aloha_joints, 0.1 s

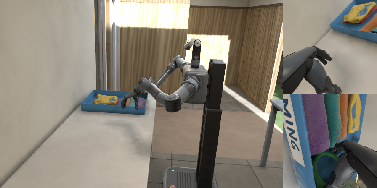R joints 53 94 -90 123 21 -59 40, 508 -433 857, 2 -73 -68, 92 28 -27, 96, tips 10 -18 119, 29 108 122, 6 112 123, -18 106 122. L joints 36 75 -44 138 46 -72 61, 506 165 960, -1 0 -100, -98 19 1, 80, tips 16 1 123, 28 -95 125, 6 -95 125, -17 -95 121. Torso joints 627. Base. Camera 216 1862 1605, 12 -95 -30, -99 -13 3
[0.635, 1.306, -0.766, 2.405, 0.797, -1.249, 1.070, 0.83, 0.016, 0.001, 0.123, 0.028, -0.095, 0.125, 0.006, -0.095, 0.125, -0.017, -0.095, 0.121, 0.926, 1.639, -1.571, 2.144, 0.359, -1.026, 0.693, 1.00, 0.010, -0.018, 0.119, 0.029, 0.108, 0.122, 0.006, 0.112, 0.123, -0.018, 0.106, 0.122, 0.627, 0.000, 0.000, 0.000]

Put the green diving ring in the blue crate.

[0.645, 1.293, -0.773, 2.395, 0.798, -1.257, 1.067, 0.83, 0.017, 0.001, 0.123, 0.028, -0.094, 0.125, 0.006, -0.094, 0.125, -0.017, -0.095, 0.121, 0.907, 1.668, -1.562, 2.125, 0.385, -0.892, 0.720, 0.77, 0.017, 0.007, 0.124, 0.028, 0.094, 0.128, 0.006, 0.100, 0.125, -0.018, 0.103, 0.122, 0.627, 0.000, 0.000, 0.000]
